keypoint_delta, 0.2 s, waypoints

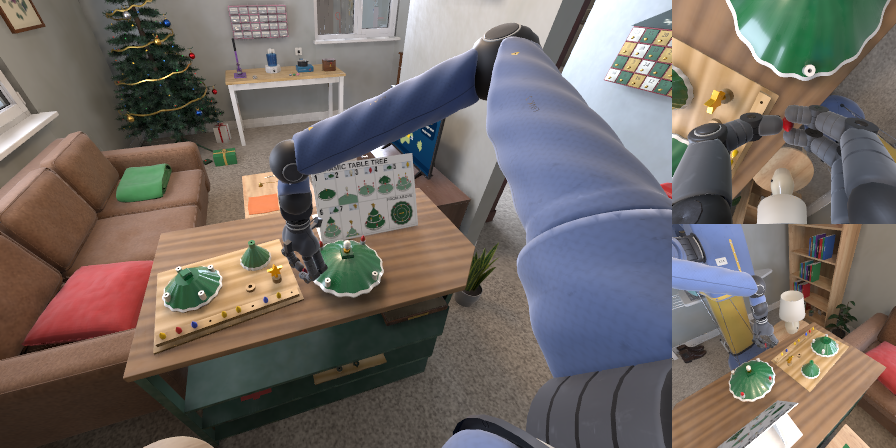R -95 639 531, 0 100 0, 77 0 -64, 0, tips 0 -13 158, 15 10 160, -15 10 160. Camera 785, 0 65 76, 100 0 0

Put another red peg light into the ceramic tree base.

R542499512503501497497501504t500503498i500498499m500498499
